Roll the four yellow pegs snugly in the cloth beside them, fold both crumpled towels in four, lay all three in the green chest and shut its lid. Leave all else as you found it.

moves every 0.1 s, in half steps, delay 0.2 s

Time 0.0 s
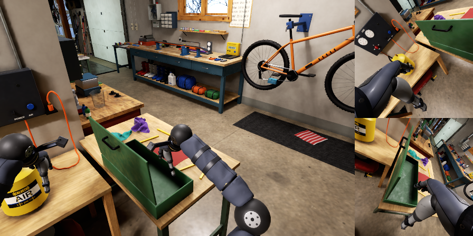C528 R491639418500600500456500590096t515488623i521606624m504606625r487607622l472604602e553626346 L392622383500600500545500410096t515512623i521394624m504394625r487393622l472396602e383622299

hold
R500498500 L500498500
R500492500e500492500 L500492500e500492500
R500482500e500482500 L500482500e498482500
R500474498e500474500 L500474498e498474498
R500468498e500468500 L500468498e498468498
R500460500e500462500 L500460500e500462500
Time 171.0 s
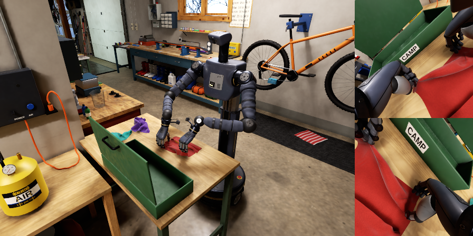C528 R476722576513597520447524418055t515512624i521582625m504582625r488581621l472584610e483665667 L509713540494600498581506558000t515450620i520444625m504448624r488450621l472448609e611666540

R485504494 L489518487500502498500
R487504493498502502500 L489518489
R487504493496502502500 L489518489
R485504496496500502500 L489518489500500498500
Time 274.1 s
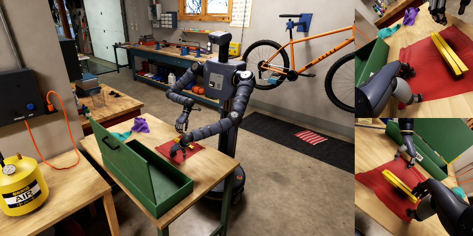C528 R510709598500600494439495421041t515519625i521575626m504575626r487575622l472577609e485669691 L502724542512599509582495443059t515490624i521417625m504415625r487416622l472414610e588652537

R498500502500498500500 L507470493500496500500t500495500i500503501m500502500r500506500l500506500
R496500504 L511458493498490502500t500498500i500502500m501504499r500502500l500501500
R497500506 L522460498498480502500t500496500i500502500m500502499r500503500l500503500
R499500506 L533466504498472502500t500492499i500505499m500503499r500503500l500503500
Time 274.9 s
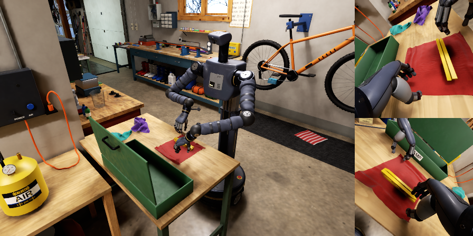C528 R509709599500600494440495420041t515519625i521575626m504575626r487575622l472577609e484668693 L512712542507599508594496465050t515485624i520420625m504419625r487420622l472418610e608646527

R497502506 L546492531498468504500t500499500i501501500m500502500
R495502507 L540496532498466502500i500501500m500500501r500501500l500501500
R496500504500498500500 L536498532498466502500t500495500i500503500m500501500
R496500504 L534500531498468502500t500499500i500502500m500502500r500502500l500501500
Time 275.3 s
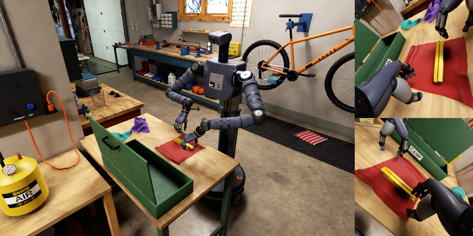C528 R508709601500600494441495420041t515519625i521575626m504575626r487575622l472577609e484667695 L524710550501600507600499493050t515485624i521421625m504420626r487420622l472419609e622645526

R496500504 L532502531498468502500t500495500i500503500
R497500506 L530500531496468502500t500501500i500501500m500502500r500502500l500501500
R497500506500498500500 L528500531496468500500t500501500l500501500
R497502506 L526500531496466500500t500501500l500502500
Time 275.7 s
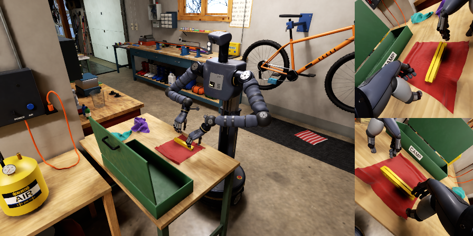C528 R508709602500600494442495419041t515519625i521575626m504575626r487575622l472577609e483667696 L530709556498600505599501516044t515482624i521424625m504422625r487422622l472420609e630650529

R496502504 L526502535496466502500m500501500r500501500l500501500
R496500504 L524502536496468502500m501500500r500501500l500501500e504532520
R496500504 L522502536498470502500t500495500i500503500m500501500r500501500e496530521
R497500506500498500500 L518502532498474502500t500499500i500501500
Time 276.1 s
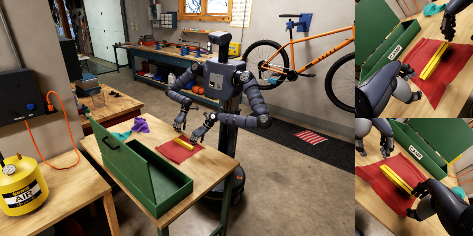C528 R507710603500600494442495419041t515519625i521575626m504575626r487575622l472577609e483666698 L535710563496600502593503537045t515483624i521424625m504423625r487423622l472421609e632657533

L513502525498482500500t500495500i500503500m500502500
L506502515498488500500t500501500i500499500m500501500
R500502500 L503502508
Li500499500
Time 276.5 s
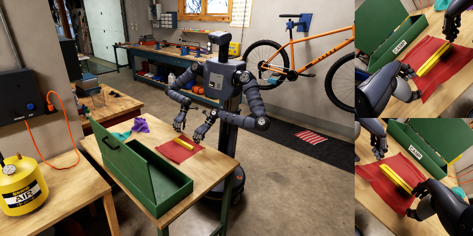C528 R506710604500600494443495418041t515519625i521575626m504575626r487575622l472577609e482665699 L538710568494600500586505551039t515479624i521426625m504425625r487424622l472422609e631662537

R500500500
hold
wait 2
R502506500t500501500i500499500 L502506500t500499500i500501500m500501500r500501500l500501500
R506514499m501499500r500498500l500497500 L504514502t500497500i500503500m500503500r500504500l500504500
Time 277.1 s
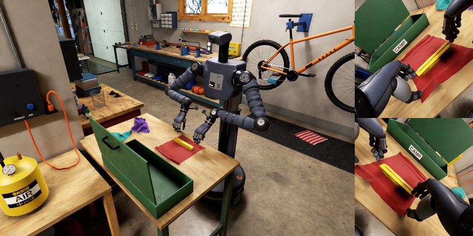C528 R506710604500600494443495418041t515519625i521575626m504575626r487575622l472577609e482665699 L538710568494600500586505551042t515481624i521425625m504425625r487424622l472422609e631663537

R512528501500500502500t500506499i500497499m501498499 L507528505t500493499i500503500m500502500l500503500
R512540503t500504500i500496500m500496500r500497500l500496500 L509540507t500497500i500503500m500503500r500503500l500503500
R508548503t500503500i500498500m500499500r500497500 L507546505t500496500i500503500m500501500r500502500l500502500
R506546501t500506499i500496500m500498500e510510501 L504544504t501490498i500506499m500504499r500502500l500502500
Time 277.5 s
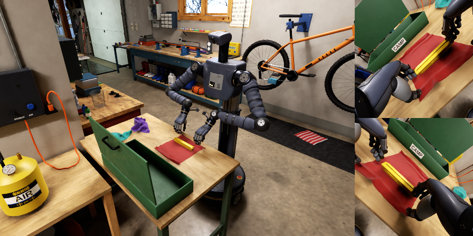C528 R508715604500600494443495418035t515523624i521572625m504573625r487573622l472574609e485668699 L539716569494600500586505551034t515477624i521428625m504427625r487427622l472425609e633664539

R502534500t500501500i500499500 L500532502t500499500i500501500m500501500
R500520498t500505499i500496499m500497499 L500520500t500503500m500502500l500501500
R500510500t500498501i499500500m500499500
Ri500501500 L500502500
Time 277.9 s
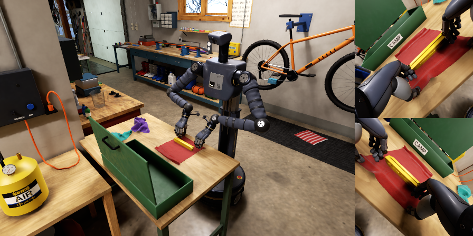C528 R509723604500600494443495418028t515527624i521569625m504570625r487571622l472573609e486669700 L540723569494600500586505551030t515475624i521430625m504430625r487429622l472427609e633667541

Ri500501501 L500500500
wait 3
R500504500 L500504500
R500506500 L500508500
R502508500 L500510502
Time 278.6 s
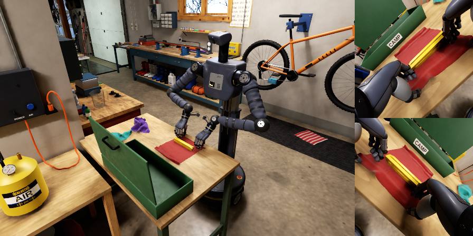C528 R509724604499600494443495418031t515524625i521570626m504570625r487571622l472573609e487669700 L540724569494600500586505551032t515477624i521430625m504430625r487429622l472427609e634667541

R502508500 L498510502
R500510500 L500514500t500500501
Rt501499500
R498508500500502500500 L500514498t502500501
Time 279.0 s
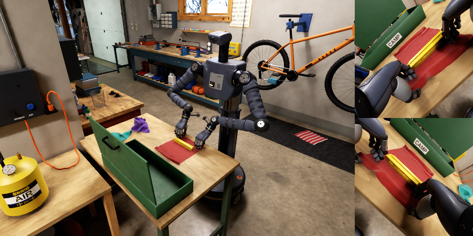C528 R509724604499600494443494418030t514525624i521570626m504570625r487571622l472573609e487670700 L539724570494600500586505551031t514477624i521430625m504430625r487429622l472427609e633667542

Rt501500500i500498500r500497500l500497500 L500512498t502499501i500502500m500501500r500502500l500502500
R498508498m500498500r500498500l500498500 L500512498t502496500i500503500r500506500l500506500
Rt501503500i500497500m500496500r500497500l501497500 L498510496t502489498i500506499m500503500l500506500
R496508496t502506499i500496499m500498499r500494500l501494500 L498508496t503480495i499510498m500505499r500505500l500505500
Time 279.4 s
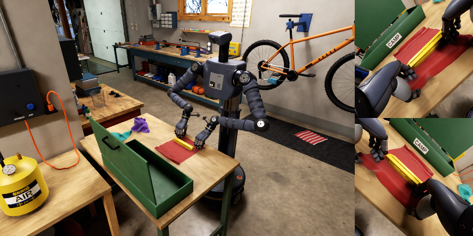C528 R509724604499600494442495418030t514524624i521568626m504570625r487569622l472571609e487670699 L539724570494600500586505551030t514476624i521432625m504431625r487432622l472430609e633667542

Rt501502500m500497500r500497500l500497500 L495508494t503478494i499510497m500506498
R496506496t501504499i500496499r500494500l500494500 Lt502480493i500511497m500507498r500503500l500503500
R498506498t501510498i500494499m500497500 L498504498t501487495i500508497m500506499r500503500l500503500
R498506498t500502501i500499501m500497500r500499500l500499500 L498506498i500508498r500504500l500504500
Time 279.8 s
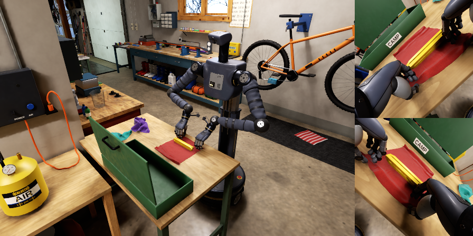C528 R509724603500600494442495418023t515527624i521564625m504566625r487564622l472566609e487670699 L539725569494600500586505551001t517456619i520441623m504438623r487437622l472435609e633667542

R498504496t500500501i500499501m500496500r500500499l500499500 L498508498t501490496m500503500
R496504496t500499501 L498508498i500509498m500503500r500503500l501503500
R496508496t501507498i500494498m500497499r500495500l500495500 L498508498t501489495i500509497m500503499r500503500l501503500
Rt502519494i500489496m500495498r500495501l500495500 L496510496t501487495i499510497m500504500
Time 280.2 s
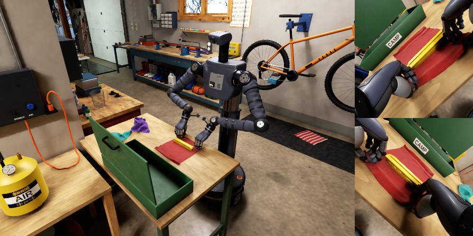C528 R508724602499600494442494418015t515532624i521562626m504562625r487562621l472564609e487670699 L538725569494600500586506551000t517456620i521442623m504442623r487441622l472439609e633668542

R496506498t500501501i500498500m500496500r500497500l500498500 Li499510497r500502500l500502500
R498504496t499496503 L498510496t501485494i499510497m500503500r500502500l500502500
R498504496t500498501i500501501m500501501r500498500l500498500 L498512496t502484493i500511496m500503499r500502500l500502500
R498508498t501511496i500492498m500497499r500496500l500496500 L498510496t502483492i500512496m500503499r500502500l500502500
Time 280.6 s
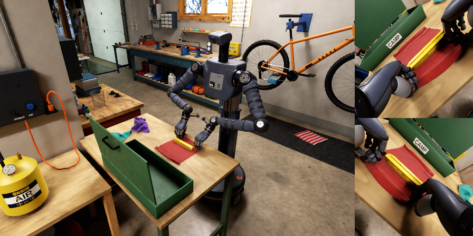C528 R508725602499600493442494419002t516540622i521557624m504558624r487558621l472560609e487670698 L538725569493600500586506551000t516456621i520444624m504445623r487444622l473442609e632668542

R496508496t503521490i499486494m500494497l500495500 L498510496m500503499l500502500
Rt503520491r500497500 Lt502482492i499512496r500501500
Ri499488495 L496510496m500503499r500501500
R498506498 Li499512495r500501500l500501500
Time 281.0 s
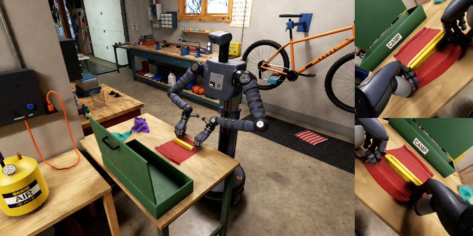C528 R508725601499600493442494419000t516542622i521556624m504556624r487554621l472555609e487670698 L537725568493600500586506551000t517457621i521444624m504446623r487446622l473444609e632668542

Rm500495498 Lt502481491i499513495m500503499r500502500
Rt502520491i499487495m500494498r500499500 Ll500501500
R498508498i499486495
Rl500499500 Ll500501500
Rt503521491m501494498r500499500 L502510496
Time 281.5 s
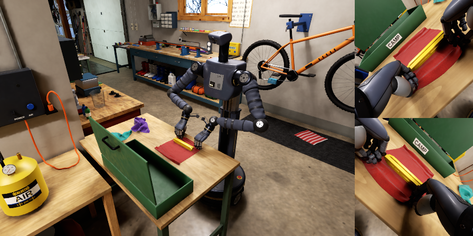C528 R508725601499600493442494419000t516542622i521556625m504556624r487553622l472555609e487670698 L537725568493600500586506551000t516457621i520444624m504447623r487448622l472446609e632668542

Ri499486494
Rt503522490i499485494r500499500l501499500 Li500514495
Rm500493497r500499500 Lt502480491m501503499
hold
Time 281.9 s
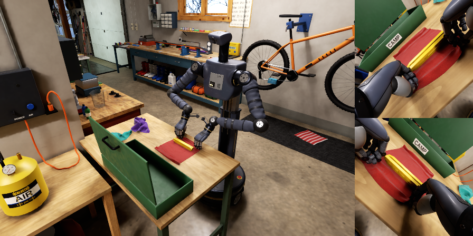C528 R507725601499600493442494419000t516542622i520556625m504555624r487552622l472554609e487670698 L537725568493600500586506551000t516457621i520444624m504447623r487448622l472446609e632668542

Rr500499500 L502510498m501504499r500501500l500501500
Rl500499500
Li500514494
R498508500 Lt502480491
R498502500 L502504498502500498500
R496496498 L500498498m500505498
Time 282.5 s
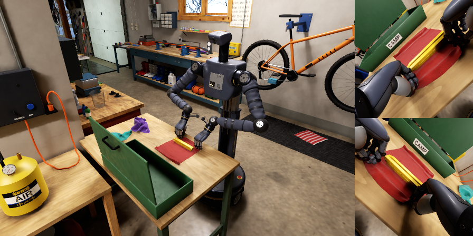C528 R508725601499600493442494418000t515542622i520556625m503554624r487551622l473552609e487670698 L537725568493600500586506551000t516455622i520445625m505447624r487449622l472447609e632668542

R496488498504500498500i500484494 L498492496502500496500i499515494r500501500l500501500
R498484498504500498500t503522490 L498484498502500496500
R496482496504500498500r500499500 L500482498504500496500m500506497
R495482494506498495500m501495498 L500482498504500496500t502482491
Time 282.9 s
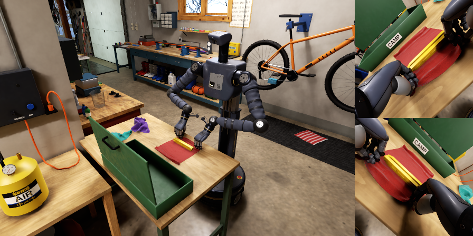C528 R507723601500600495442496418000t516543622i520556625m504553624r487551622l473552609e486670697 L537724568495600501586503551000t516453621i521446625m504446624r487450622l472448609e631667541

R493484493508500495500t503522489i500483493l500499500 L495484494503498494500
R491486491509500493500 L491486493505498491500
R491488491511500493500t502523489 L489486491507500489500
R489486489509500493500m500495498 L487486489507500489500
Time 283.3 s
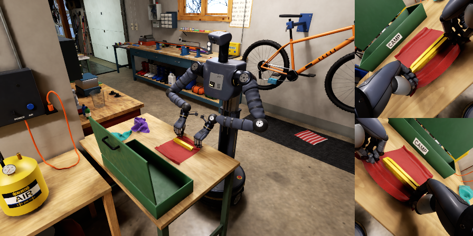C528 R506719600504600500443503418000t517543623i522556626m504553624r487550622l473551609e484668694 L536720567500600504585497552000t516452621i520445625m504446624r488450622l472448609e629665539

R489488489509500493500 L487488489507500489500
R489490489509500493500r500499500 L489490489505500489500
R489494489510500495500i497483493 L487492489505500489500
R489494489510500495500 L489496489505500491500
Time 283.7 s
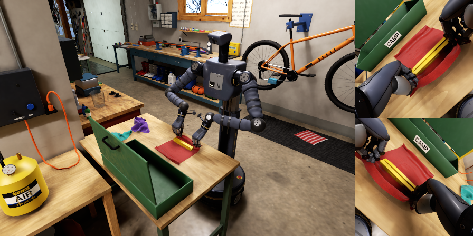C528 R504717598509599507443511419000t517544622i523556626m504552624r487550622l473551609e482666690 L534717565508599509585489552000t516452621i520445625m504446624r488450622l472448609e624664537

R491496491508500495500 L491496491505500493500
R493498493m501495498 L493498495
Rl500499500 L496498496
R500498500500500500500
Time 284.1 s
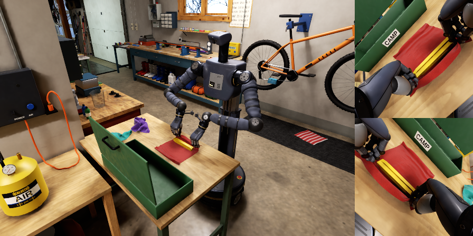C528 R502716596513598513443518420000t516544623i522556626m504552624r487549622l473551609e481665686 L532716563514598512584482551000t516452621i520445625m504446624r488450622l472448609e620663536

hold
R500500500
hold
R502502502498500500500 L502502504
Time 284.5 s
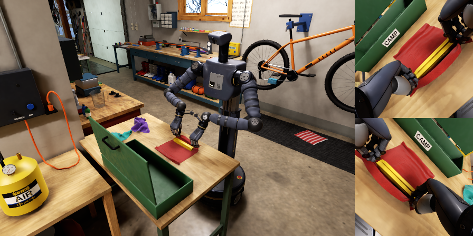C528 R502716596513598513443518420000t516544623i522556626m504552624r487549622l473550609e481665686 L532716563514598512584482551000t516452621i520445625m504446624r488450622l472448609e620663536

R505504506496500502500 L507502507498500504500
R511508513492500505500 L511506511495502509500
R518512516487500507500 L516510514491502513500
R520514518485500510500e510508533 L520514520490500515500e531508509
R520518520485500512500e512510533 L520516520490500517500
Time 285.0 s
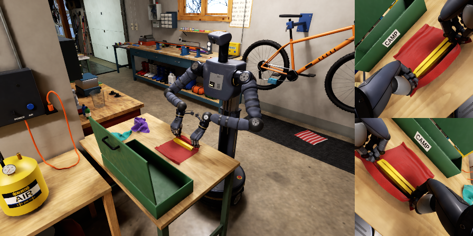C528 R503717598509599507443511419000t516544623i522556626m504552624r487549622l473550609e482667690 L533717565508599509585488551000t516452621i520445625m504446624r488450622l472448609e624664537

R516522516485500510500 L518520516492500515500
R514522515487500507500 L516522514493500513500
R511516511491500507500 L511516509495500511500
R509510505494500505500 L507510505497500506500
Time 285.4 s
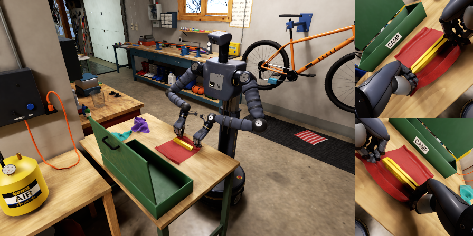C528 R506721601503600497443499418000t516544623i522556626m504552624r487549622l473550609e485669697 L537721568498600503586500551000t516452621i520445625m504446624r488450622l472448609e631666540

R504506502 L502506504
hold
hold
hold
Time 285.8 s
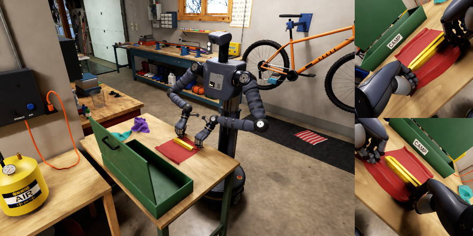C528 R508723602500600494443495418000t516544623i522556626m504552624r487549622l473550609e487670698 L538723569494600501586505551000t516452621i520445625m504446624r488450622l472448609e632667541

R502498504t502521490i498484493l500501500 L504498502t502484492i500514494m501506498
R505496506t501512495i499490496m500499499r500504500l500504500 L507498505t501493497i500508497m500502499r500497500l500497500
R507496507t499491501i499505499m500511501r500510500l499516501 L507498507t499513502i500493500m500490501r500487500l499486501
R507496505t499481502i500512500m500516501r500520500l499518500 L507496505t499523503i499488500m500487500r500483500l500483500
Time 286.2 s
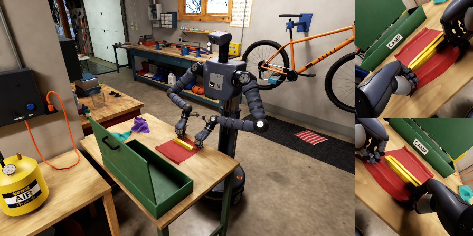C528 R508723602500600494443495418000t516544623i521556626m504552624r487549622l473551609e487670699 L538723570494600501586505551000t516453621i522445625m504446624r488449622l472448609e633667541

R504498504t499479502i499514500m500515501l500512500 Lt499524503i500488500m500485501r500487500
Rt500486501i500509500l501507499 Lt500514502i500491501m500492501r500491500l501493499
Rt500496500m500502500l501504500 Lt500504500r500496500l500496500
hold
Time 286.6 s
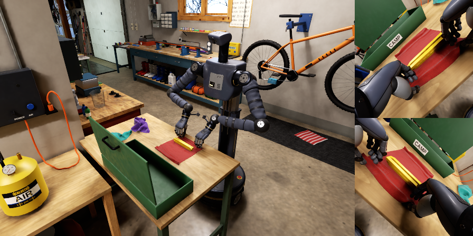C528 R509722603500600494443495418027t515526624i521568626m504568625r487568622l472568609e487670699 L539722570494600501586505551026t515474624i521434625m504432625r487434622l472432609e633667541

Lt500499500l500499500
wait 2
R500500502
hold
L500500502
hold
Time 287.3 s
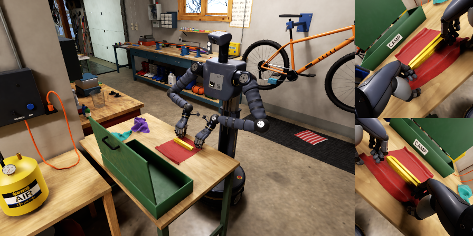C528 R509722603500600494443495418030t515525624i521569625m504569625r487569622l473571609e487670699 L539722570494600501586505551030t515475625i521431626m504431626r487431622l472429609e633667541

hold
R502492500t500499500m500501500r500501500l500501500 L502494500t500501500r500499500l500499500
R502482502t500496500i500503500m500504500r500504500l500504500 L504484500t500503500i500497500m500498500r500497500l500497500
R502468502 L510472497
R502460498t500496500i500504500m500504500r500504500l500504500 L513464494t500503500m500497500r500497500l500497500
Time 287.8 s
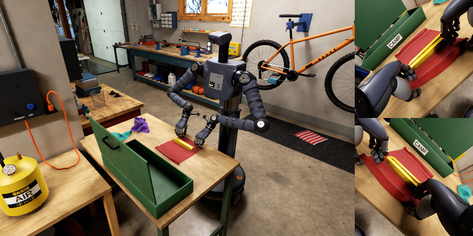C528 R510721603500600494443495418032t515523624i521570625m504570625r487571622l473573610e487670699 L540721570494600501586505551031t515476625i521430626m504430626r487430622l472428609e634667541

R502466484500502502500 L517468486500504500500i500499500
R500476468500506502500t500497500i500503500m500503500r500503500l500503500e497506458 L518474480500506502500t500502500i500498500m500498500l500498500
R498484448502506502500 L519480472502506502500r500499500
R499488436502506502500t500498500i500502500m500502500 L520482466502506502500m500498500r500499500l500498500
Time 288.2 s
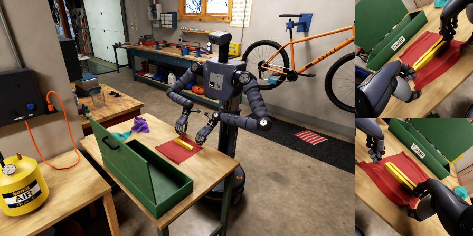C528 R510713599499600494441494420041t515519624i521575625m504575625r487575622l472577610e486670695 L543713567493600501587505549037t515479625i521427626m504427626r487427622l472424609e638662538

R501494436502506500500 L523486457502508502500t500501500r500499500
R502500441502506502500 L525488451502508502500t500502500i500499500r500498500e540444480
R502506447 L523492449502506500500r500499500
R505512455500502502500 L521496451502506500500t500501500
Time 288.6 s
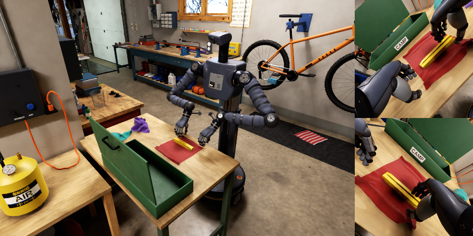C528 R510712585498600496437496422043t515518624i521576625m504576625r487576622l472578610e488673680 L548711558492600503590505544040t515481625i521426626m504425626r487425622l472423609e646652534

R504510467500502502500 L516498462
R504506479 L509498475500502502500
R501502492500502500500 L505498487
hold
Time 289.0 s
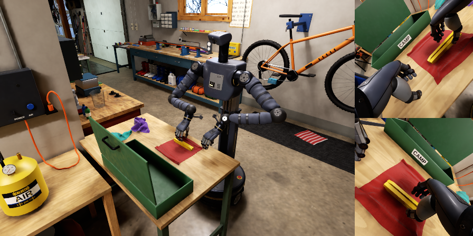C528 R511714579497600497437496423043t515518624i521576625m504576625r487576622l472578610e491674673 L551710550492600504591506542041t515481625i521426626m504425626r487425622l472423609e652645532

hold
hold
R500504500
R498508498m500499500
R498514498
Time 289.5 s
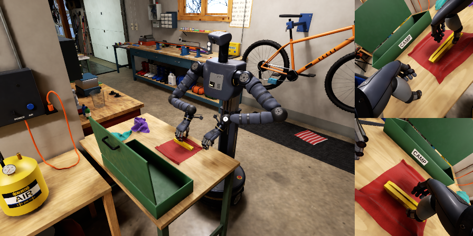C528 R510715579497600497436496423043t515518624i521576625m504576625r487576622l472578610e491675672 L551710550492600504591506542041t515481625i521426626m504425626r487425622l472423609e652644532

R498520498500502500500t500501500m501500500r500499500
R498526498500504500500i500499500m500499500e504502500
R498528498i500501500m499500500r500498500l500498500
R498526498t500505500i500498500m500499500
